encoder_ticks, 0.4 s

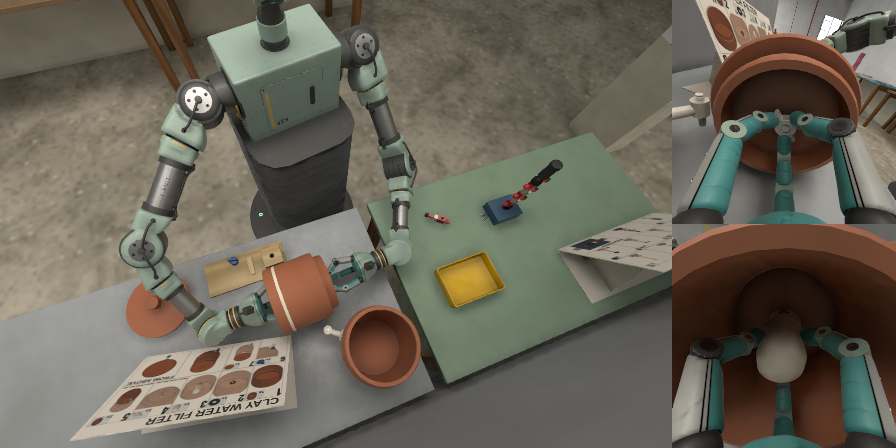R joints 57 52 -97 64 -18 88 152, 492 -228 98, 10 99 -1, 78 -8 -62, 45, tips 0 -33 146, 27 14 146, -25 14 146. L joints 40 10 -48 63 -75 72 -158, 506 -122 100, -10 -99 -3, -70 5 71, 18, tips 0 16 146, 11 -8 147, -19 -11 145. Torso joints 331. Base. Camera 680 -217 1008, -33 21 -92, 48 88 3
2700,2640,941,2772,1846,3049,3780,45,0,-33,146,27,14,146,-25,14,146,2502,2162,1505,2760,1190,2864,255,18,0,16,146,11,-8,147,-19,-11,145,331,0,0,2048

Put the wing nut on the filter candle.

2699,2639,943,2775,1852,3047,3781,31,-1,-11,138,13,2,139,-7,-5,136,2502,2167,1505,2764,1190,2866,256,3,1,3,139,-6,2,135,0,-1,135,331,0,0,2048
